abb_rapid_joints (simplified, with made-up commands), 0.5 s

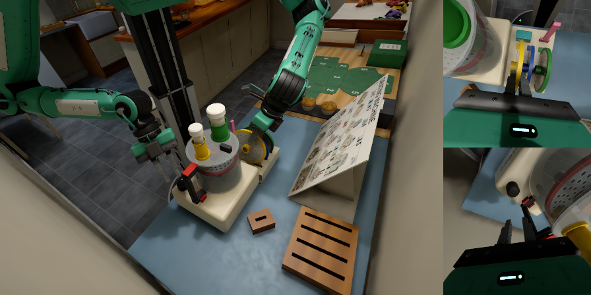R joints -17 35 -31 123 -1 -68 62, 367 -228 188, 47 0 -88, 24 96 13, 24. L joints 33 28 -72 94 66 -79 75, 386 56 164, -35 -25 -90, -34 93 -13, 8. Torso joints 945. Base. Camera 778 -278 628, -64 34 -69, 58 81 -13
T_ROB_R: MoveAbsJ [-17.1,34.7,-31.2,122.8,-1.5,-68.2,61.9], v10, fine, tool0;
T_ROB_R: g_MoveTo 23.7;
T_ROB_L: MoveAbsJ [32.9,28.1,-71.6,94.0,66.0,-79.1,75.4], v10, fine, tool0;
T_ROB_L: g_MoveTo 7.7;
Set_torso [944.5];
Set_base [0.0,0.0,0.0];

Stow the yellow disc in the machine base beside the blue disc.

T_ROB_R: MoveAbsJ [-17.1,34.7,-31.3,122.9,-1.5,-68.3,61.9], v10, fine, tool0;
T_ROB_L: MoveAbsJ [34.4,23.9,-73.6,89.5,64.4,-83.0,78.7], v40, fine, tool0;
T_ROB_L: g_MoveTo 0.0;
